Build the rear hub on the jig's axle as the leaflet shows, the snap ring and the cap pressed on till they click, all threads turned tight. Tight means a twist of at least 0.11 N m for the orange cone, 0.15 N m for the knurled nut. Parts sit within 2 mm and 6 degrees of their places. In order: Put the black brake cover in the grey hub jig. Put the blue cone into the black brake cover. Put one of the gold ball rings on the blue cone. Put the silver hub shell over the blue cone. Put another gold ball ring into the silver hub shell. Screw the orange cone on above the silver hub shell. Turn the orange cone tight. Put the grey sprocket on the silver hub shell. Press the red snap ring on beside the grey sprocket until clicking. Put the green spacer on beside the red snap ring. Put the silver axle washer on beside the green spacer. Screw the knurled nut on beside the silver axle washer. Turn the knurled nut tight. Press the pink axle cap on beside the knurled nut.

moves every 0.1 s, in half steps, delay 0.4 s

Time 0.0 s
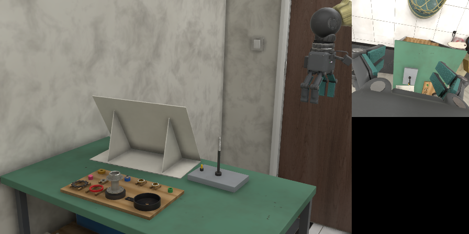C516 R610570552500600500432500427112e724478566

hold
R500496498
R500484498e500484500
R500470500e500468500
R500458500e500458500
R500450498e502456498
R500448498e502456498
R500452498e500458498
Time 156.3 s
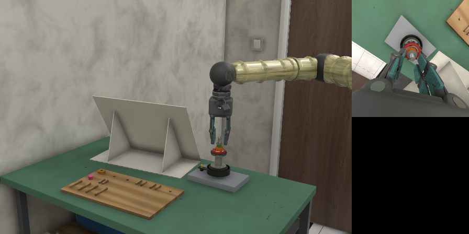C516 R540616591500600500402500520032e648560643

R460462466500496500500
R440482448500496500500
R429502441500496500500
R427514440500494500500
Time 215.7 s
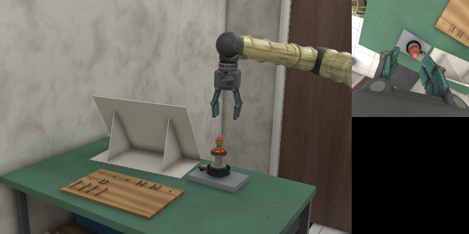C516 R544590582500600500407500537060e645553644

hold
hold
hold
hold
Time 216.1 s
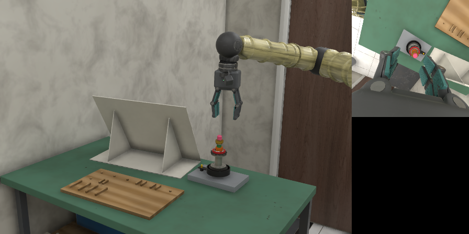C516 R544590582500600500407500537060e645553644

done
